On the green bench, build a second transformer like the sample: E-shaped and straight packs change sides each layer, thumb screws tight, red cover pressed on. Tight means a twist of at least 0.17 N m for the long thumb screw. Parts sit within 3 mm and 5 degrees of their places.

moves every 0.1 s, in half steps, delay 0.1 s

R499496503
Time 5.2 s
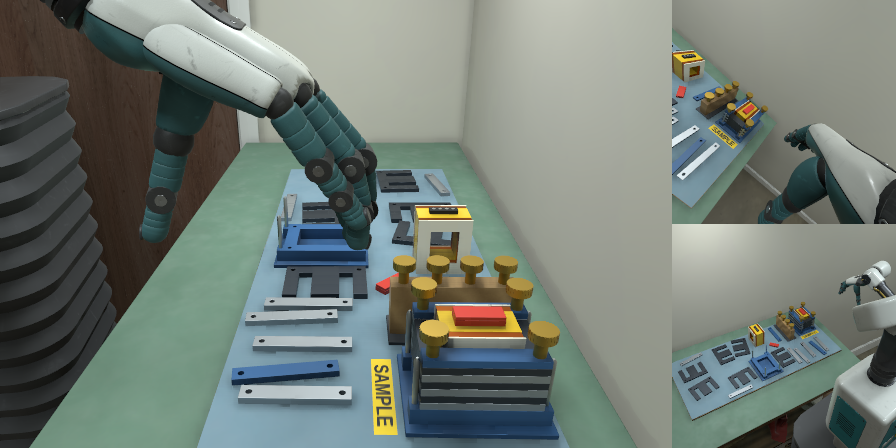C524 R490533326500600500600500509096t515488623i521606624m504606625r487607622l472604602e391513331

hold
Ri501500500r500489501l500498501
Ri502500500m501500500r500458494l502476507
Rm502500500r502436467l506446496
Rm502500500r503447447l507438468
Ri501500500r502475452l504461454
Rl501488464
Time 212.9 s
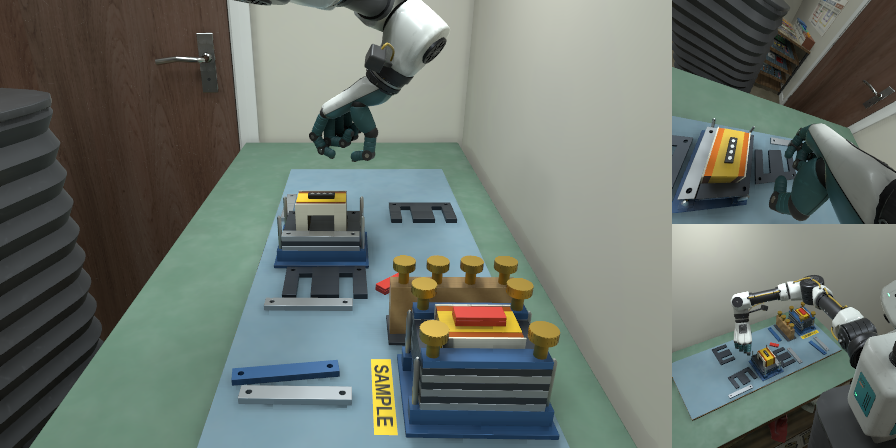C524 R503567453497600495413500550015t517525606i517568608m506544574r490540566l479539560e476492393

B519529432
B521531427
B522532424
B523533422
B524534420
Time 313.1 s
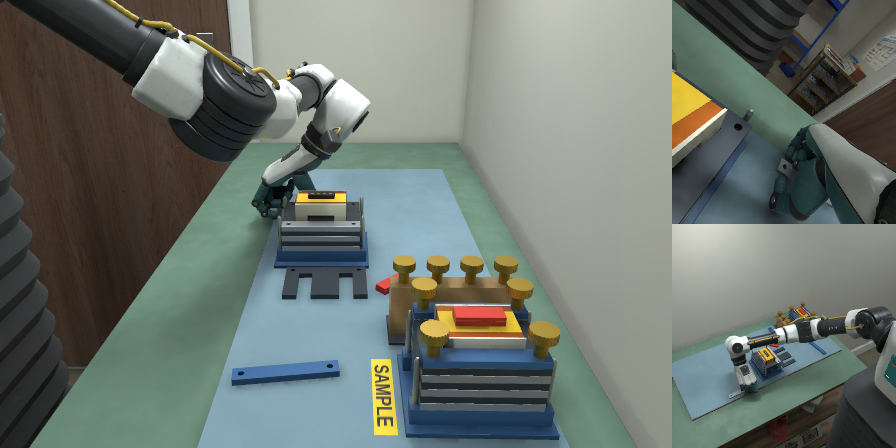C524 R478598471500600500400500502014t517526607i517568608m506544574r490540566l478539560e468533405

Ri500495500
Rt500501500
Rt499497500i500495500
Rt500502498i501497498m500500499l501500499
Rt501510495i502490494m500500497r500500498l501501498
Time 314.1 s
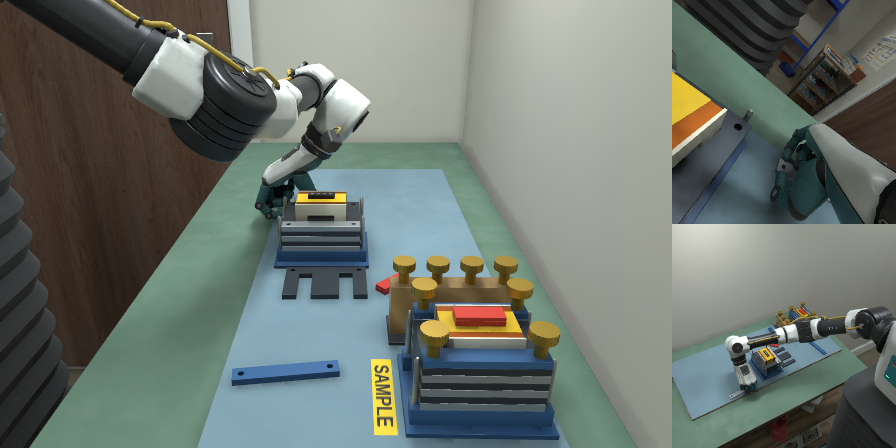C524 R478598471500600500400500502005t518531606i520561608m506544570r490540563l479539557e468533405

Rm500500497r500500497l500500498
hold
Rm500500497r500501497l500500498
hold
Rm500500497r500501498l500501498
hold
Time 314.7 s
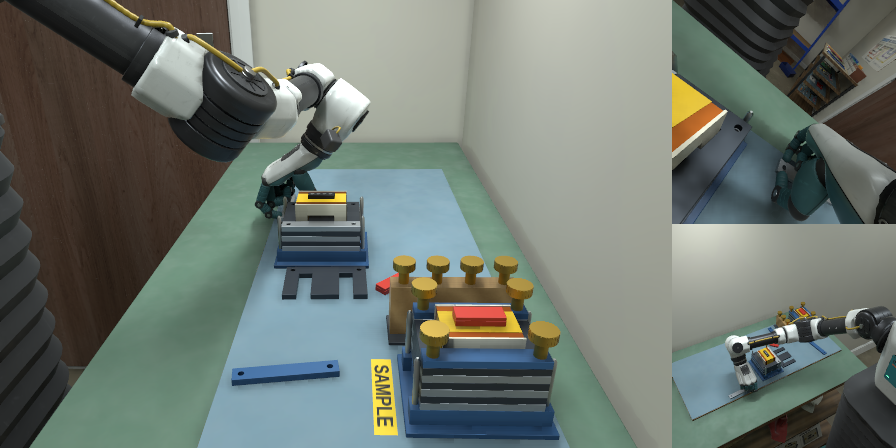C524 R478598471500600500400500502005t517531607i519561608m506544565r490541558l479540553e468533405

R498494501
R498476501m500501499r499501499l500501499
R498452501
R499422498
R498406501498502501500r500502499l500501500
R496410512496512501500
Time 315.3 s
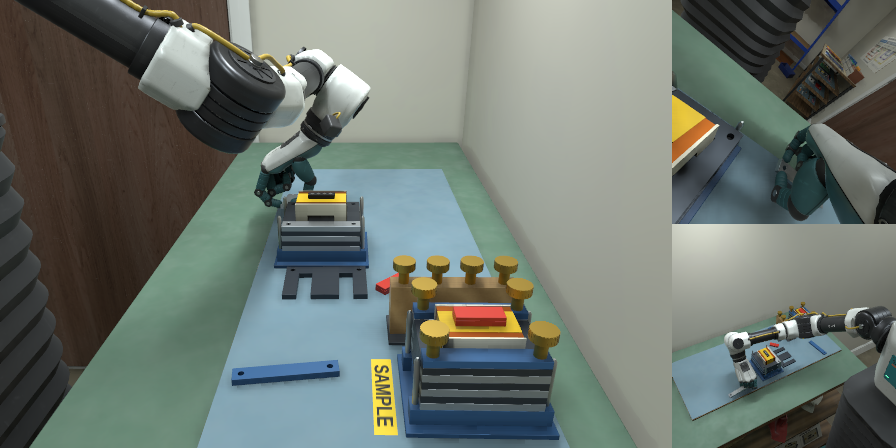C524 R478591471500600500400500502006t518531607i518560608m506545563r490542556l478541551e472529402

R491430529492524503500
R488452560488540502500
R483464587484550504500
R479472606481558507500
R478474610481562507500
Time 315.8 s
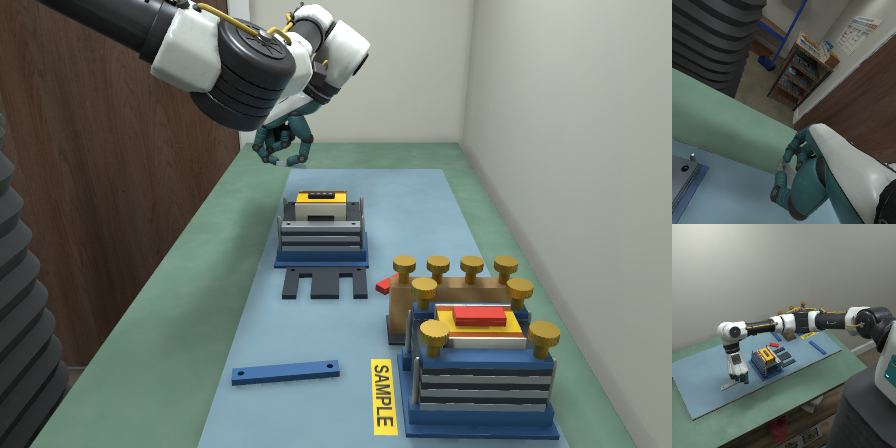C524 R477575481498600492403500526006t519531607i518560608m506545563r490543556l478542551e473525409

R479476612482564509500
R478476610484564510500
R479476607485562512500
R482476602487560511500
R485480586491550510500
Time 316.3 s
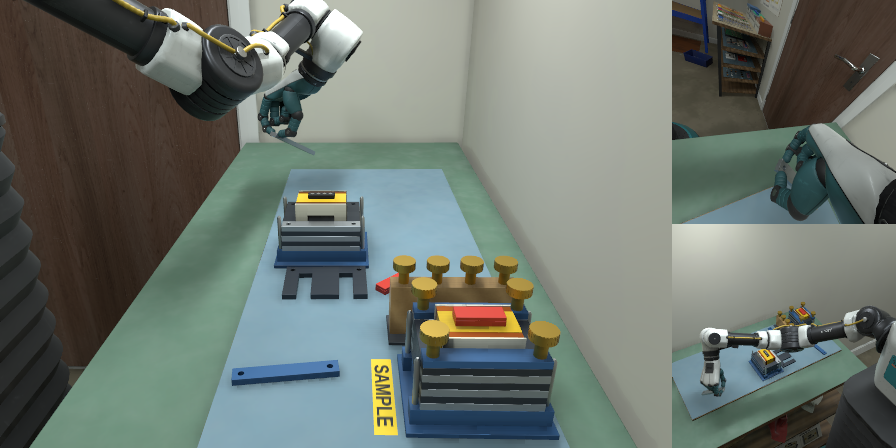C524 R471569511479596482433500575006t519531607i518560608m506545563r490543556l478542551e458526437

R488484566495540508500
R494488536498524505500
hold
R497496499
hold
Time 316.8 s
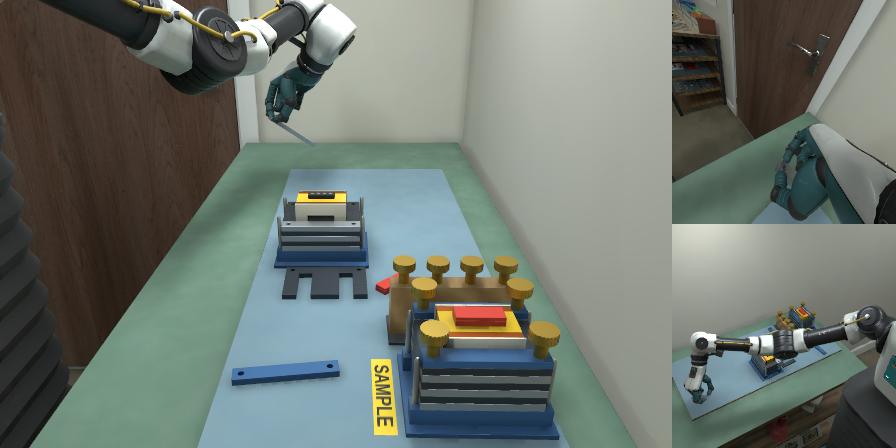C524 R469567523469594483453500588006t519531607i518560608m506545563r490543556l478542551e454522443

hold
B498501496
B493503483
B486505466
B479508451
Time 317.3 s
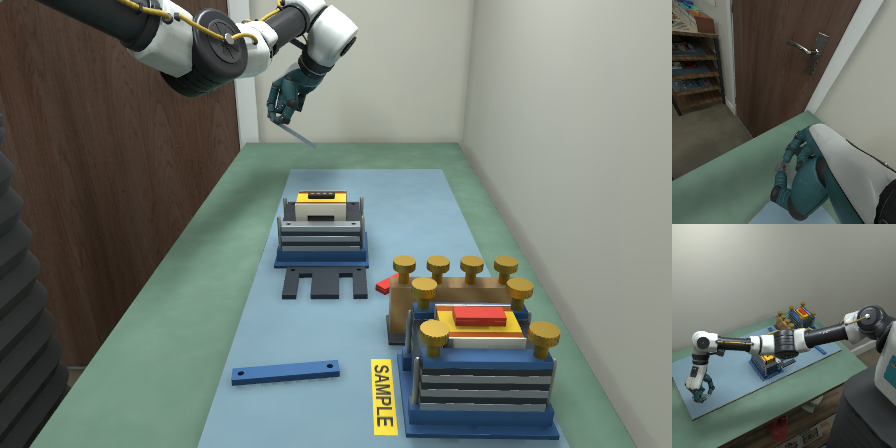C524 R471568520469594484454500589006t519531607i518560608m506545563r490543556l478542551e455523440

B474510441
B471512435
B472512435
B475510441
B479508452
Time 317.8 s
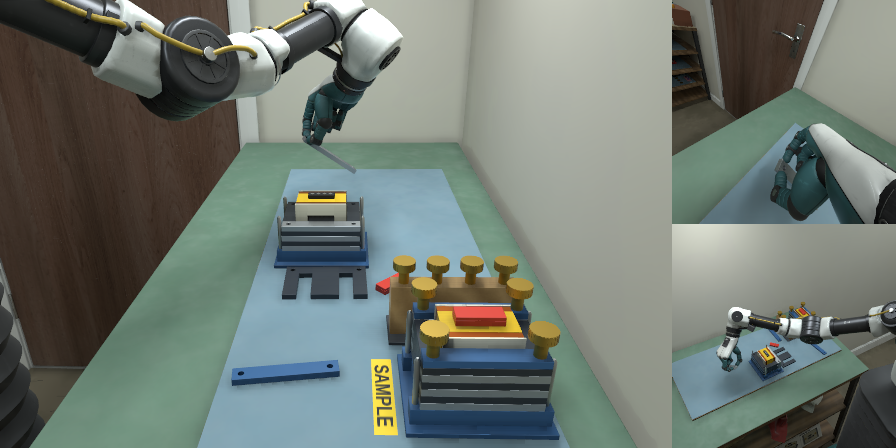C524 R490567478466594492475500597006t519531607i518560608m506545563r490543556l478542551e457523405

B486505468
B494503485
hold
hold
hold
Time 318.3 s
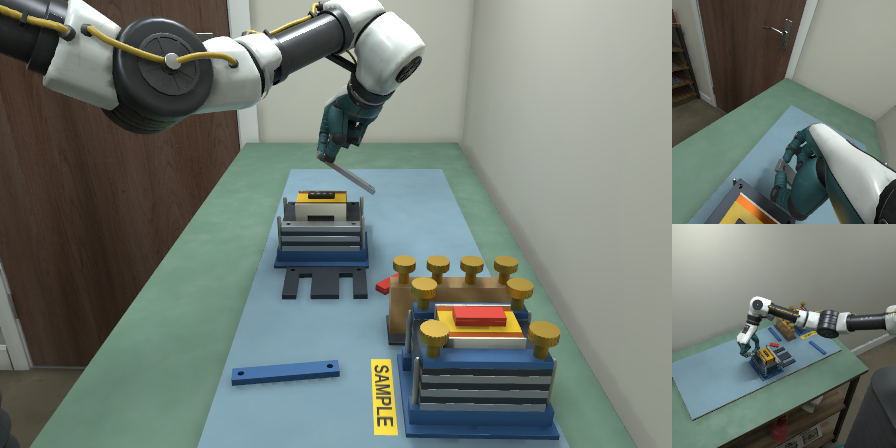C524 R496567459466594495485499599006t519531607i518560608m506545563r490543556l478542551e456522389

hold
hold
hold
hold
hold
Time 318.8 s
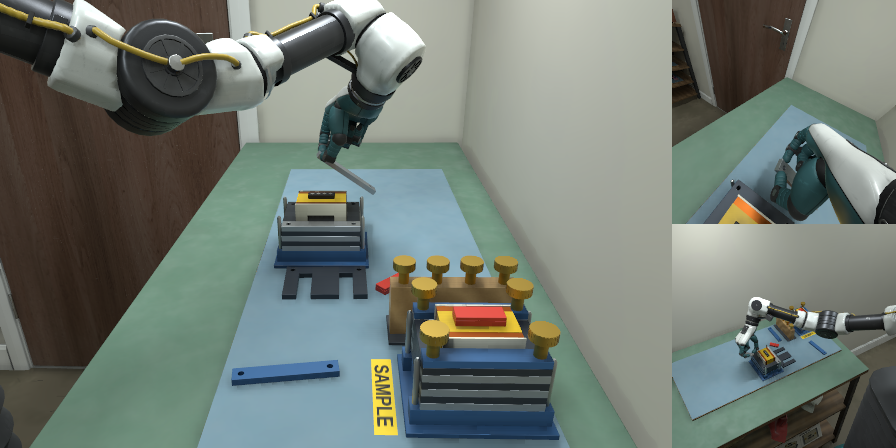C524 R496567459466594495485500599006t519531607i518560608m506545563r490543556l478542551e456523389

R492482496501502491500
R486470490501504480500
R475468484501508472500
R465474481499508468500
R459482481500508466500
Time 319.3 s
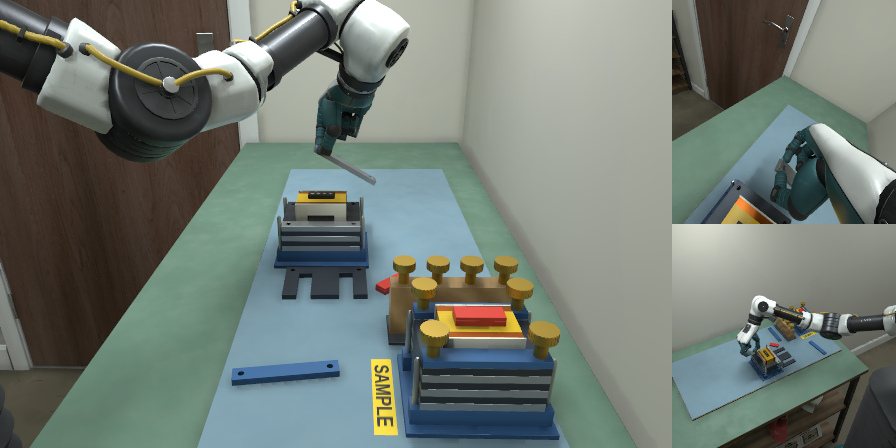C524 R494564458476597496487501599006t519531607i518560608m506545563r490543556l478542551e455529381

R452488479501508461500
R452494479502508463500
R460498483500508470500
R472500489500506481500
hold
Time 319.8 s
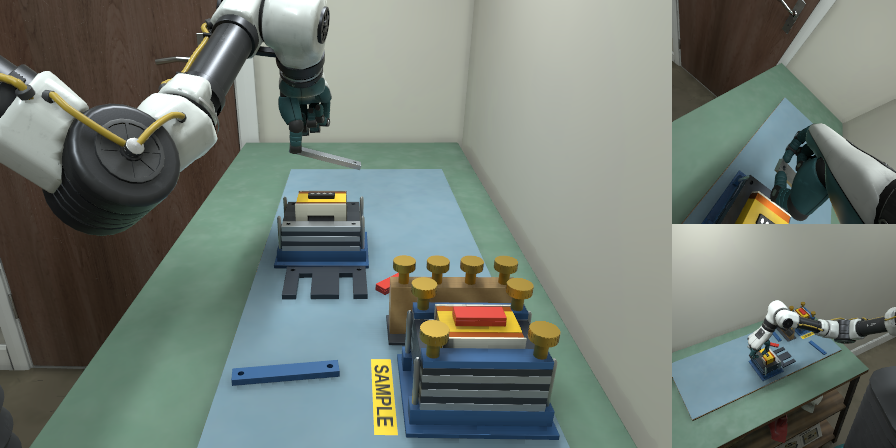C524 R485562453505600497495503600006t519531607i518560608m506545563r490543556l478542551e450540366

R496498499499500496500
R498496501
hold
hold
hold
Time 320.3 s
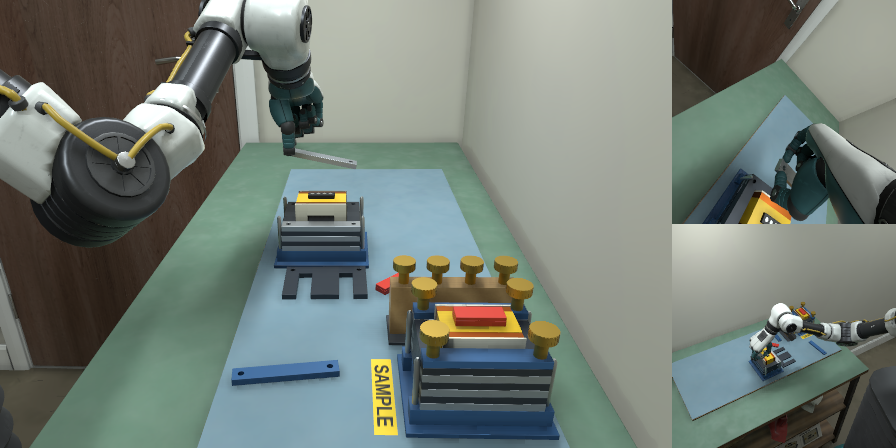C524 R484562453509600496497504600006t519531607i518560608m506545563r490543556l478542551e448542365

hold
R498504494
R498512490502500499500
R500516487
R500516487502502499500
R498524490
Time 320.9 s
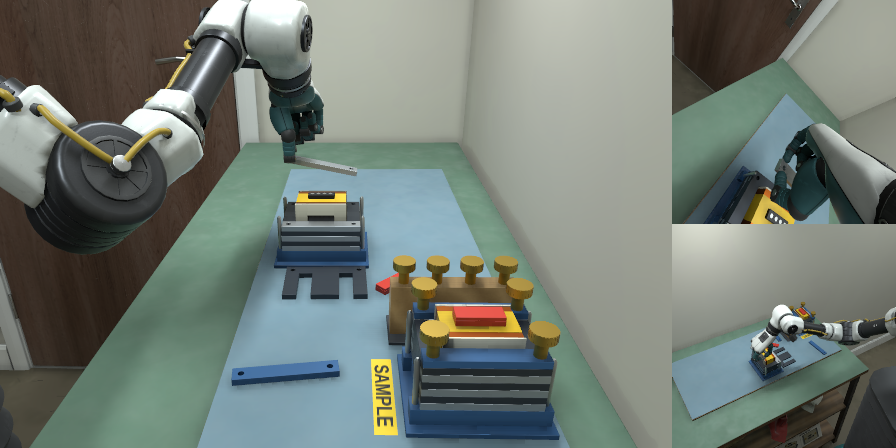C524 R484565451509600497497504600006t519531607i518560608m506545563r490543556l478542551e448542363

R498534494500504500500
R497540497
R497538497499504498500
R499530496501504497500
R498524494501506497500
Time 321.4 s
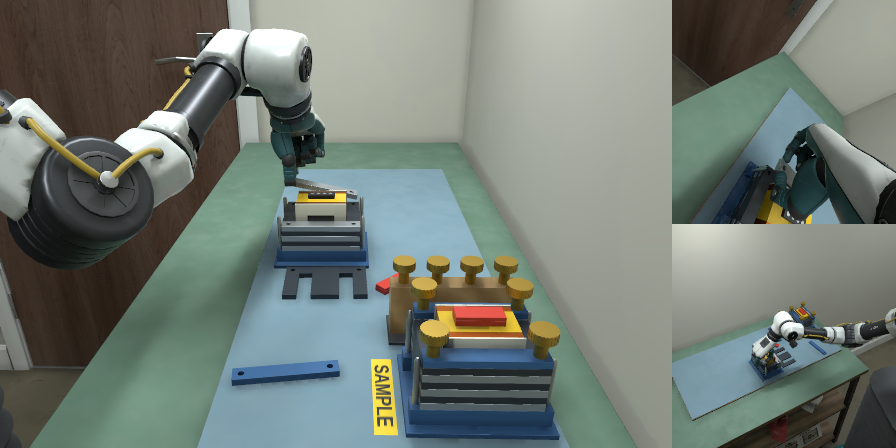C524 R484575450509600496500504600006t519531607i518560608m506545563r490543556l478542551e445545360

R497520497502508499500
R497518497500508500500
R497512499
hold
hold
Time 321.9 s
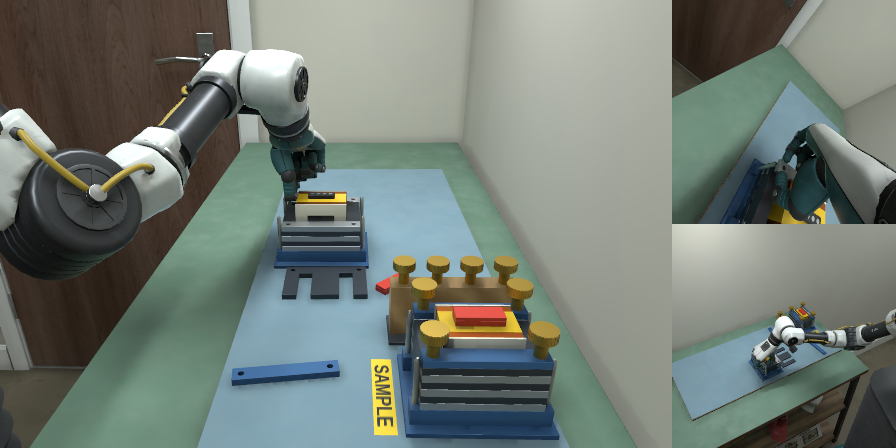C524 R485580450509600497505503600006t518531607i518560608m506545563r490543556l478542551e442547359

hold
R497498499500504500500
R497502499502508499500
R496504499502510499500
R496506499502510499500
R497504499500508500500
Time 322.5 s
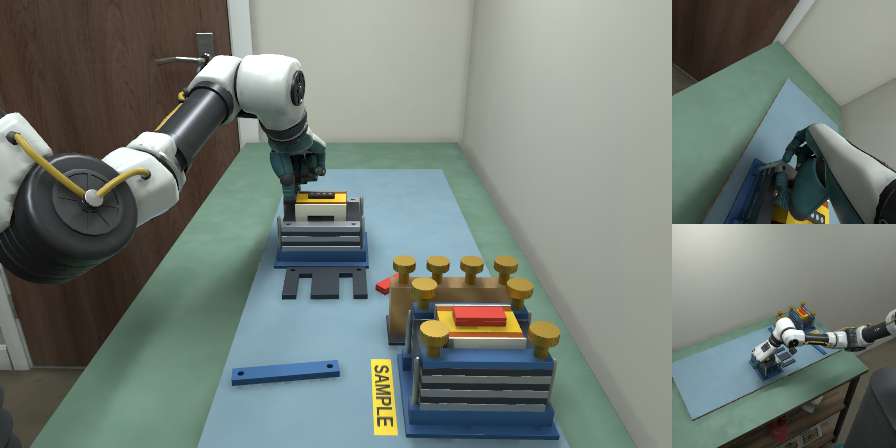C524 R484581450509600497509502600006t517531607i518560609m506545563r490543556l478542551e441548359

R497506499
R497504499
R497496499
hold
hold
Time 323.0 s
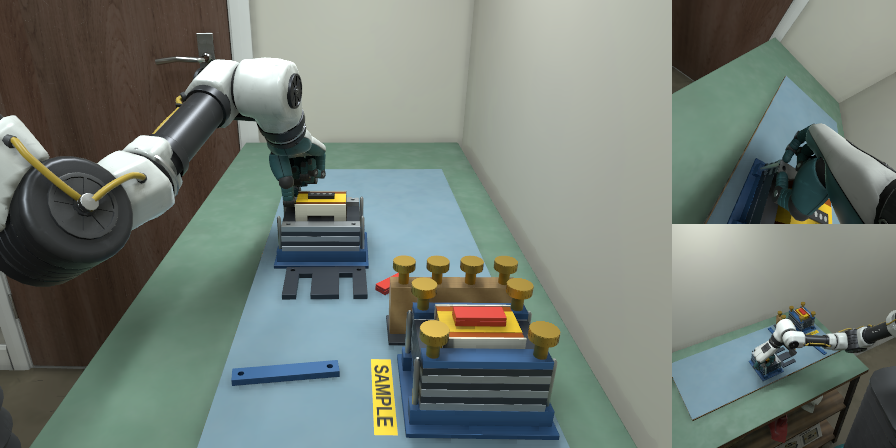C524 R484582449509600496512502599006t517531607i518560609m506545563r490543556l478542551e440548359

hold
Rt504521487
hold
Rt504521488i503481487
Rt502510495i501490495
Rt500499500i499500500
Rt499497500i499502500
Rt500495501i500505500
Rt500495500i500505500
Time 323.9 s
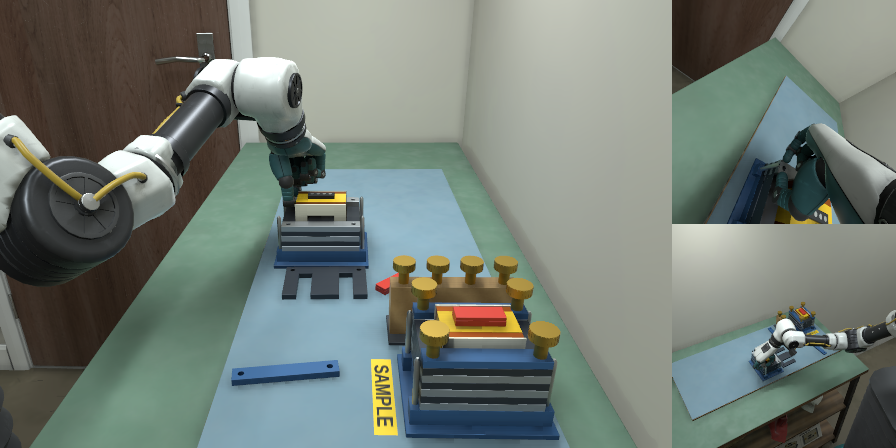C524 R484582449509600496512503599007t516530607i518561609m506545563r490543556l478542551e440548359

Rt500498500i500505500m500500502r500499501l500499501
Rt501501499i500502499m500499506r500499502l500500503
Rr500498506l500499504
R497488499m500500506r500499504l501498506
R497476499i499500500m500500506r500498506
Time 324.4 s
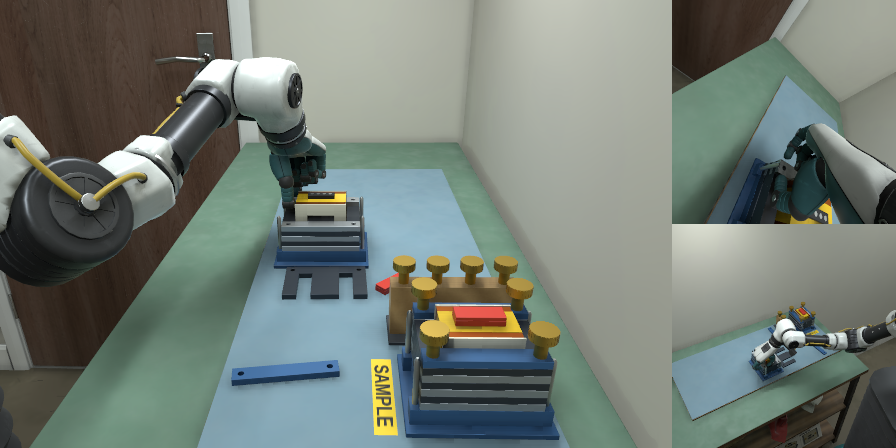C524 R484582449509600496512503599012t517527607i518566608m506544567r490542558l478542553e440548359

R497472499r500499505l501499502
Rl500500502
Rm500500502
Rm500500501r500500501
Rr500500501l501500501
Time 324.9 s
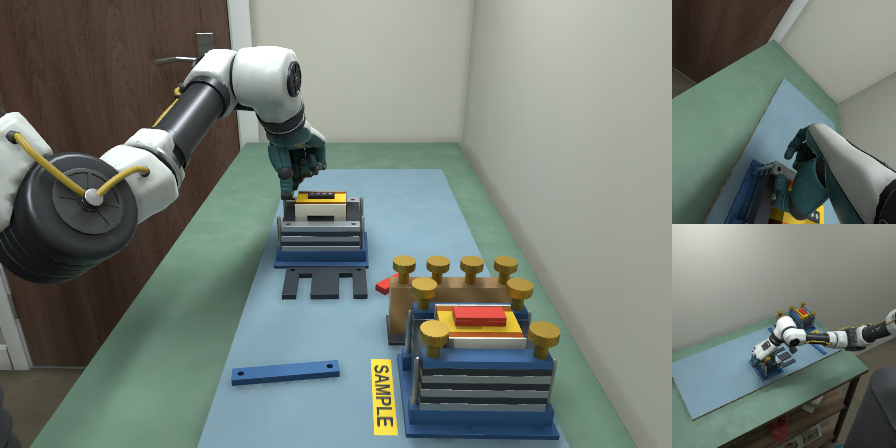C524 R484578449509600496512503599012t517528607i517566608m506543574r490540566l478540559e441548359

hold
Rl501499501
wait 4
R500496500
hold
hold
R498498501
hold
hold
R497476499500502500500t499493500i499507500
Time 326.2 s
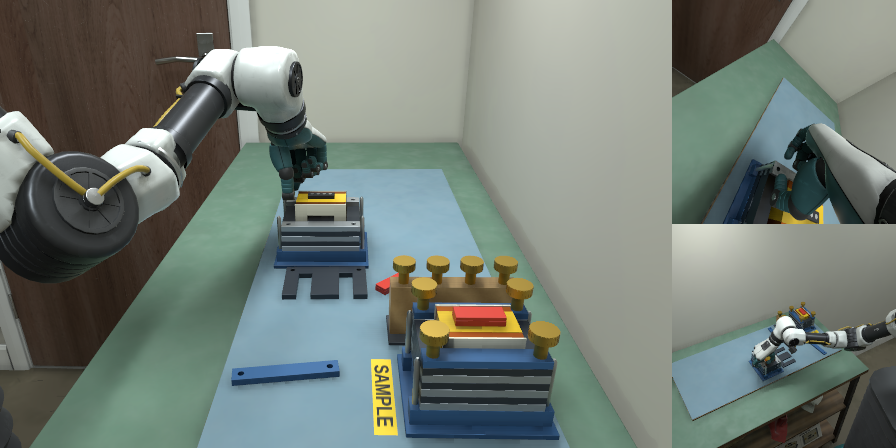C524 R485578449509600496512503599012t517528607i517566608m506543574r490540566l479539560e442547359

R499456496500506500500t499491501i499508500
R503446486500520500500
R507452472501536502500t500496499
R516462451503554503500t500499499
R522474432503564503500
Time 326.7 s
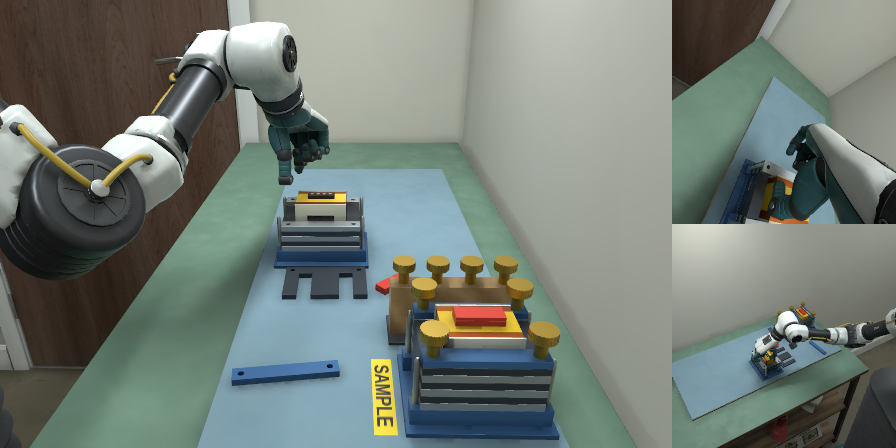C524 R486570447508600496524502597024t516519608i516574608m506544574r490540566l479539560e445545357

R526486420503568503500
R528494418503570503500
R528506420503572503500
R526520425503572503500
R523538434503572501500
